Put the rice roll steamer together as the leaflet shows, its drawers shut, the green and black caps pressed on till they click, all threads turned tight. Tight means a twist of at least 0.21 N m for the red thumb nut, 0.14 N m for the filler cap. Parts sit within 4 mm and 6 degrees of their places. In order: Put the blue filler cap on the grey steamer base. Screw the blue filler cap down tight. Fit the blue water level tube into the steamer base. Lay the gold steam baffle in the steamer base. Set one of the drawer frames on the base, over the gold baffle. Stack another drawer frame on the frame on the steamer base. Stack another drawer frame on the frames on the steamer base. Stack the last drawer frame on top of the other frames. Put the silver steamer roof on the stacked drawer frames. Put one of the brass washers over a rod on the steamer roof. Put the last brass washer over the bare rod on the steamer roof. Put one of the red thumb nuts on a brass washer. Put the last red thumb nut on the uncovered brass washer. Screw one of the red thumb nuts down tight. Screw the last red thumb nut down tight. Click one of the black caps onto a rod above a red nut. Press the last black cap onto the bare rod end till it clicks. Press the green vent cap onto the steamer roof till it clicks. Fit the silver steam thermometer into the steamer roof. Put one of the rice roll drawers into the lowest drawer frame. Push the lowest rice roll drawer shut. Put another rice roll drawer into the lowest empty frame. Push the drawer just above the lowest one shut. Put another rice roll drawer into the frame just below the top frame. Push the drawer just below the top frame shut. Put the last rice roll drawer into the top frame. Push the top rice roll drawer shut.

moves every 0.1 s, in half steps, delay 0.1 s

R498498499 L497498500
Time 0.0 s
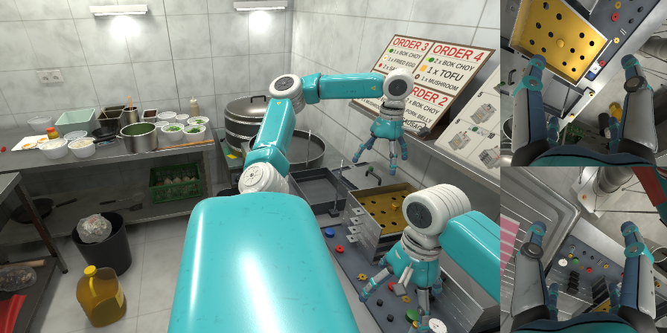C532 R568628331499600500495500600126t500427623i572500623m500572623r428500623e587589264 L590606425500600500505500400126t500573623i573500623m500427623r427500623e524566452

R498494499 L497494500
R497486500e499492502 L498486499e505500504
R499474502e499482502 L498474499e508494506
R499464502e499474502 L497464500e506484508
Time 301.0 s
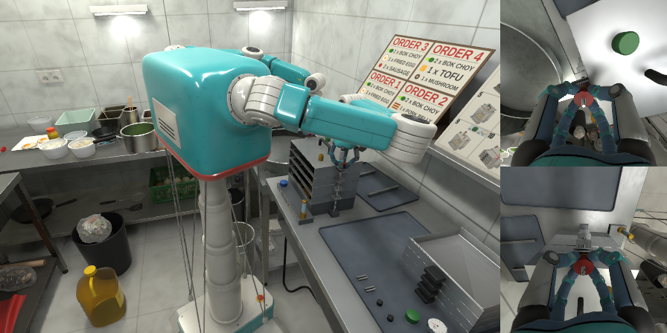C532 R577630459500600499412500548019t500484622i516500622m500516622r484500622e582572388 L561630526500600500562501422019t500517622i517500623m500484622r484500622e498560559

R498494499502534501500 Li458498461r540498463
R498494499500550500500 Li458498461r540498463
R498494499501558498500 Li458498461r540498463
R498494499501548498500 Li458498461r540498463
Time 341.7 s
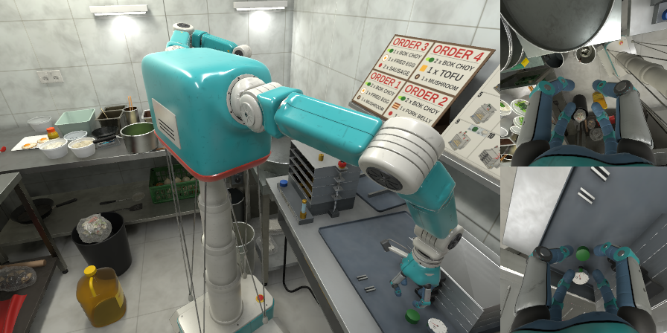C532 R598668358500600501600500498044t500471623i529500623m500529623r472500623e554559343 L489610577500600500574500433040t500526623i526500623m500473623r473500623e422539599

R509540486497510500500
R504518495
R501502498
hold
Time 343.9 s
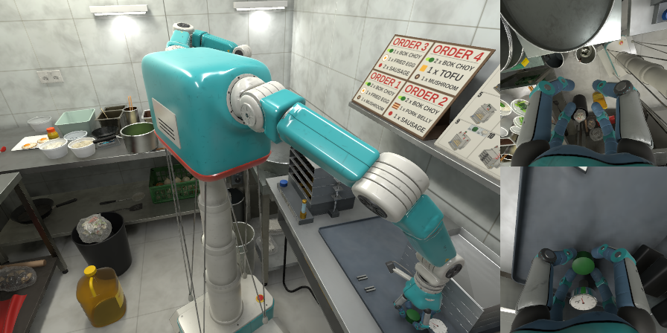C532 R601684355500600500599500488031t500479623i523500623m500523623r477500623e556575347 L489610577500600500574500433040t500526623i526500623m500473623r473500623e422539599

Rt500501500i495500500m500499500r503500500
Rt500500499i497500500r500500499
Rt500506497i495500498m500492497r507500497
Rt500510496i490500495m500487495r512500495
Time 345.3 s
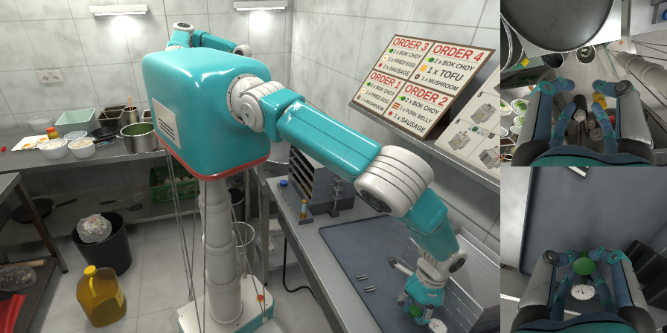C532 R601679355500600500599500488026t500482623i519500623m500521623r480500623e556571346 L489610577500600500574500433040t500526623i526500623m500473623r473500623e422539599

R482454534501492498500
R475448555501488498500m500482491
R471444578503482500500
R471440596502478501500
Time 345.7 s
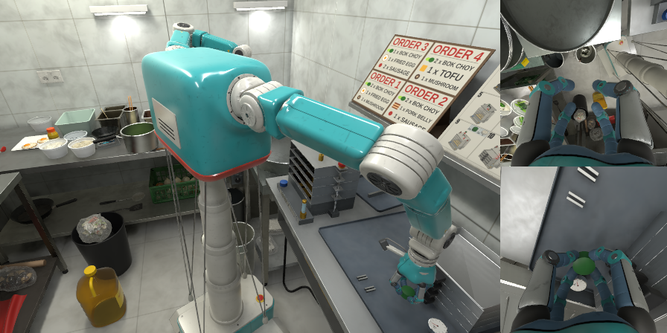C532 R597668365501600500600499495026t500482623i519500623m500521623r480500623e555561344 L489610577500600500574500433040t500526623i526500623m500473623r473500623e422539599

R479440608500478500500
R491440613500476500500
R498442617500474500500
R503444618502474501500
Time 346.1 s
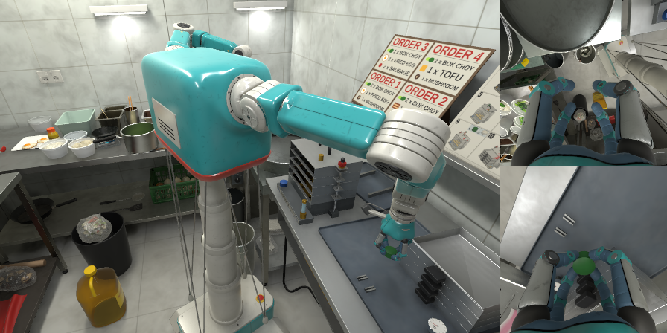C532 R593656388501600500599499514026t500482623i519500623m500521623r480500623e557555346 L489610577500600500574500433040t500526623i526500623m500473623r473500623e422539599

R505444617502474501500
R503444618500474500500
R500444618500476500500
R499444619499474502500e549534563
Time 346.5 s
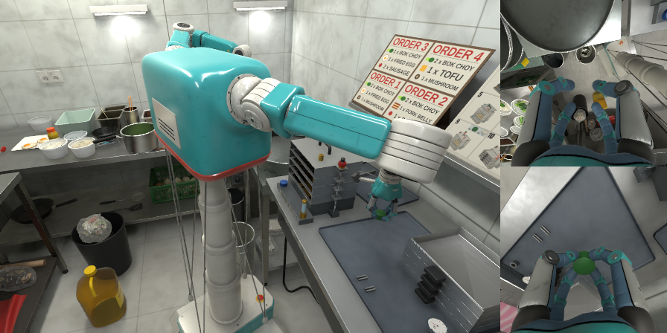C532 R593644414500600501594500533026t500482623i519500623m500521623r480500623e564561353 L489610577500600500574500433040t500526623i526500623m500473623r473500623e422539599

R499444619499474502500e553528576
R497444621500474500500
R496446620500474500500
R493450617500474500500
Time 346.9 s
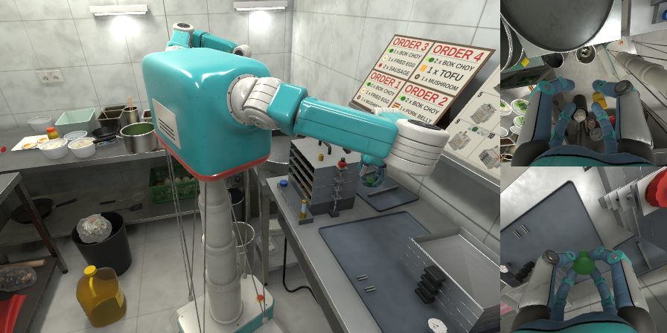C532 R593632440500600500586500551026t500482623i519500623m500521623r480500623e575567369 L489610577500600500574500433040t500526623i526500623m500473623r473500623e422539599

R490454620500474500500
R486458622500474500500
R481464625500474500500
R476470624501474498500
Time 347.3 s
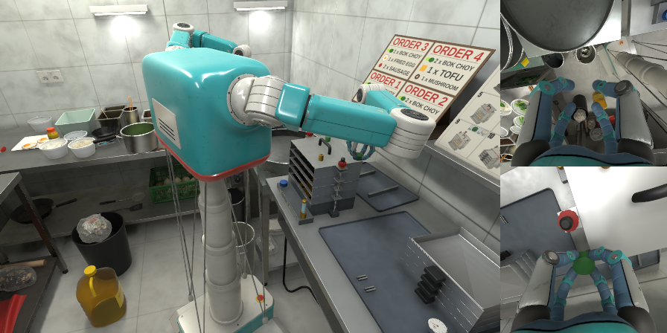C532 R591623467499600500574501567026t500482623i519500623m500521623r480500623e583571392 L489610577500600500574500433040t500526623i526500623m500473623r473500623e422539599

R473474621501476498500
R472478620501476498500
R474482611501478498500
R476486600501480498500t500513494i483500492m499481491r518500492
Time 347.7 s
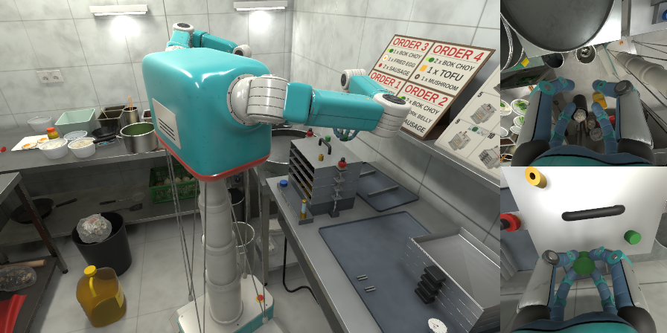C532 R585618494499600500560501580026t500482623i519500623m500521623r480500623e584571420 L489610577500600500574500433040t500526623i526500623m500473623r473500623e422539599

R480492583501484498500t500514494i482500491r519500491e478484581
R484500562500488500500
R489510541500490500500m499480490
R493516523501494498500
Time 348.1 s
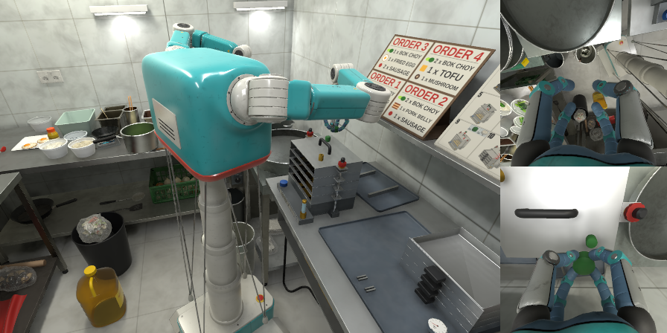C532 R581619512499600499550501586025t500482624i519500623m500521623r480500623e578568440 L489610577500600500574500433040t500526623i526500623m500473623r473500623e422539599

R498510509
R497502500
hold
hold
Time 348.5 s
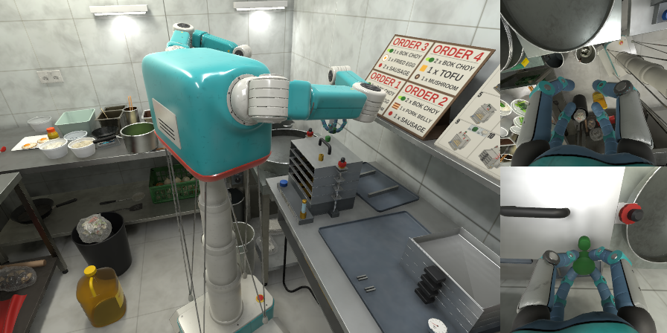C532 R581620513499600500550500587025t500482624i519500623m500521623r480500623e577569441 L490610577500600500574500433040t500526623i526500623m500473623r473500623e422539599

Rt500517491i479500488m499477487r523500488
R494500498t500524485i469500479m499466478r533500478
R490502497t500527482i466500475m499463474r536500474
R490502497i466500475
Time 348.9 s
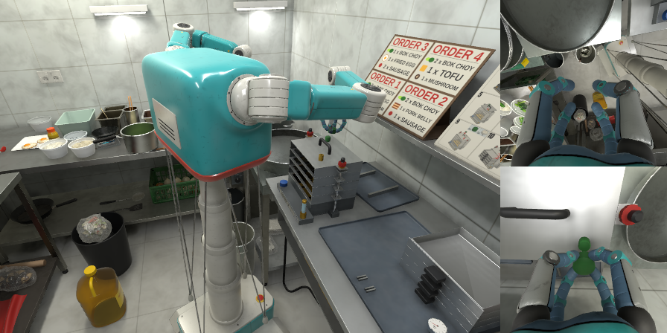C532 R580621513499600500550500587025t500483623i519500622m500520623r481500623e577569441 L490610577500600500574500433040t500526623i526500623m500473623r473500623e422539599

R490500497m499463474
R490502497m499463473
R490502497
R488502498
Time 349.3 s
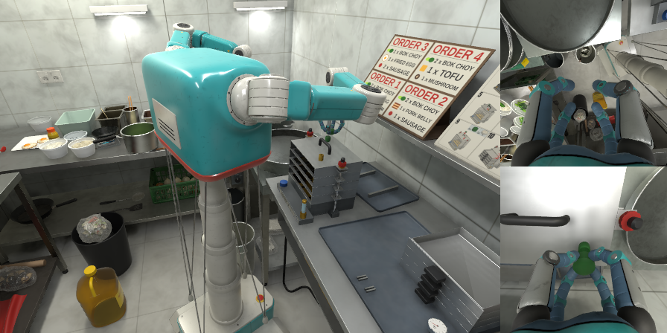C532 R578622512500600500550500587024t500483623i518500622m500520623r481500623e577570441 L490610577500600500574500433040t500526623i526500623m500473623r473500623e422539599

R488502498
R491502498
R494500498
R496502499
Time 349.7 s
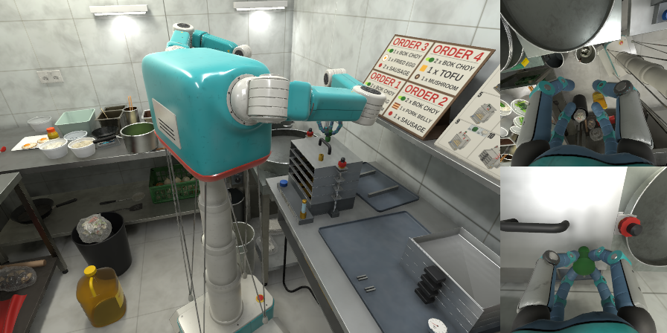C532 R577623512500600500550500587024t500483623i518500622m500520623r481500623e577571440 L489610577500600500574500433040t500526623i526500623m500473623r473500623e422539599

R498506499
R498508499
R498506499
R498506499
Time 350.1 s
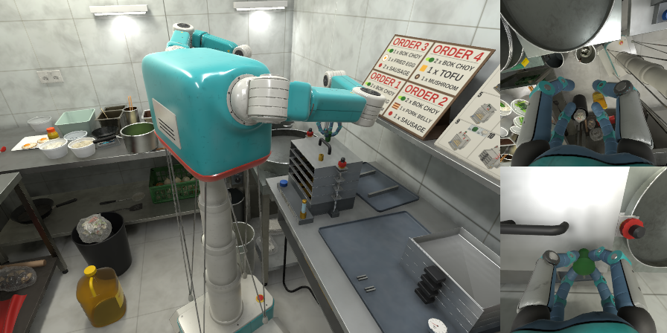C532 R577625512500600500550500587024t500483623i518500622m500520623r481500623e577572440 L490610577500600500574500433040t500526623i526500623m500473623r473500623e422539599

R498508499
R498508499
R496508499
R496506499
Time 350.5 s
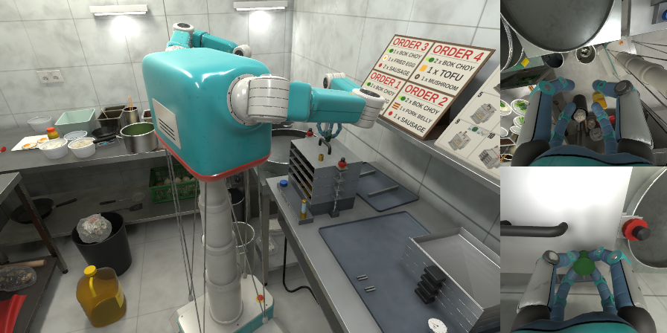C532 R577627512500600500550500587024t500483623i518500622m500520623r481500623e577573440 L490610577500600500574500433040t500526623i526500623m500473623r473500623e422539599

R496508499t500527481i465500473m499462471r537500471
R496508499t500530478i462500468m499459466r540500466
R496506499t500531477i461500466m499458464r541500464
R497508500m499458464
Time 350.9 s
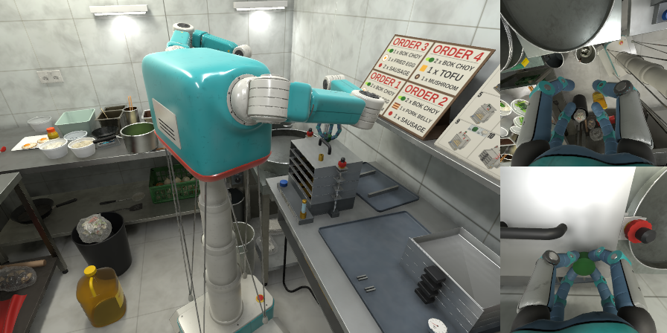C532 R577628512500600500550500587024t500483623i518500622m500520623r481500623e576574440 L490610577500600500574500433040t500526623i526500623m500473623r473500623e422539599

R497510500i461500467m499458464r541500465
hold
R496506499
hold
hold
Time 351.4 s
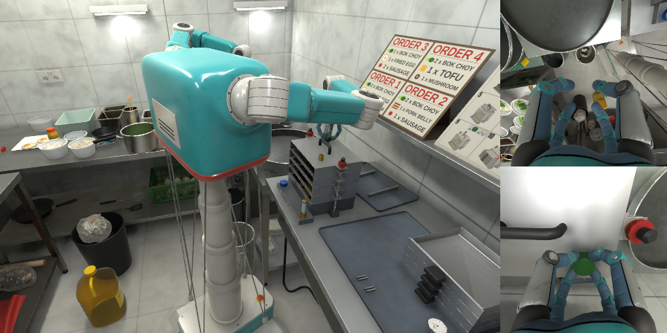C532 R577629512500600500550500587024t500483623i518500622m500520622r481500622e576574440 L489610577500600500574500433040t500526623i526500623m500473623r473500623e422539599

R500498500500500500500
hold
hold
hold
R498498499
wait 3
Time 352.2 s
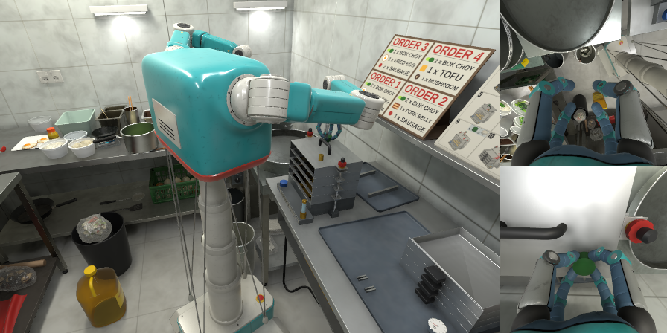C532 R577629512500600500550500587024t500483623i518500622m500520623r481500622e576574440 L489610577500600500574500433040t500526623i526500623m500473623r473500623e422539599

Rt500523486i470500480m499467478r532500478
R497502500t500507497i490500496m500489496r511500496
R496504499t500499500i501500500m500501500r499500500
Rt500498500i502500500m500502500r498500500
R496506499t500497500i503500500m500503500r498500500
Rt500495500i504500500m500503500r497500500
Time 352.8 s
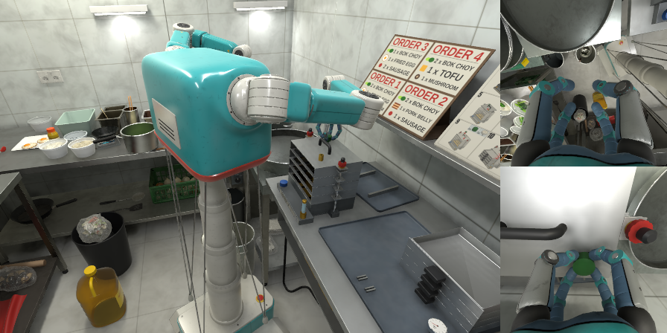C532 R577629512500600500550500587028t500481623i520500622m500523623r478500623e576574440 L489610577500600500574500433040t500526623i526500623m500473623r473500623e422539599

Rt500486500i513500501m500513500r487500500
Rr485500500
Rm500508500r491500500
hold
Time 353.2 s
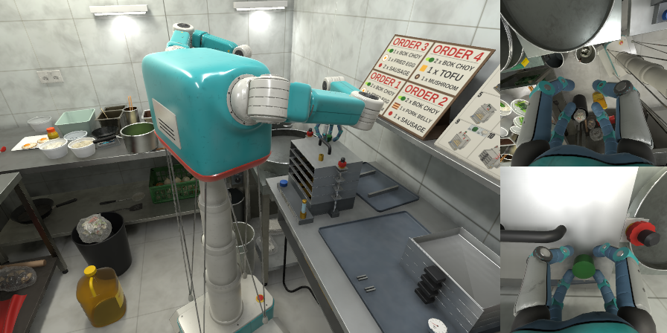C532 R576630512500600500550500587049t500469623i529500623m500532623r469500623e576575440 L489610577500600500574500433040t500526623i526500623m500473623r473500623e422539599

Ri502500500
Rr501500500
R498490499i501500500
R498472499
R500456497
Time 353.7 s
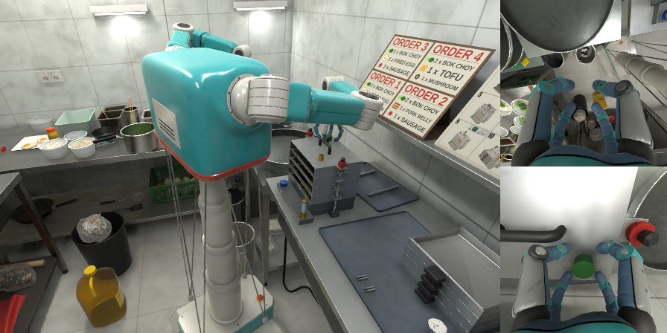C532 R576629512500600500550500587055t500466623i534500623m500535623r465500623e576575440 L490610577500600500574500433040t500526623i526500623m500473623r473500623e422539599

R503456490499502502500
R507466480499504502500
R516476459500510500500
R527482437500516500500
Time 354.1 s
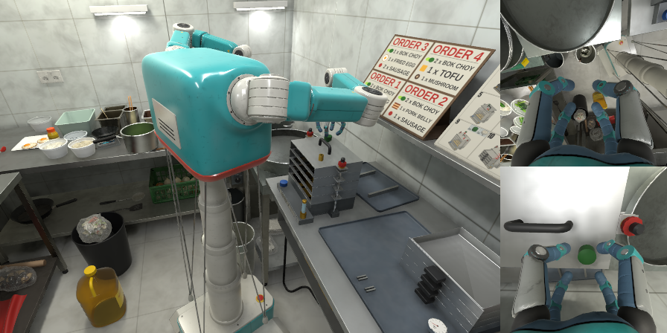C532 R577621510499600499551501586055t500466623i534500623m500535623r466500623e578571439 L489610577500600500574500433040t500526623i526500623m500473623r473500623e422539599

R534490413500522503500
R540498395500526503500
R541506380500530500500
R538512375500532500500e510496377
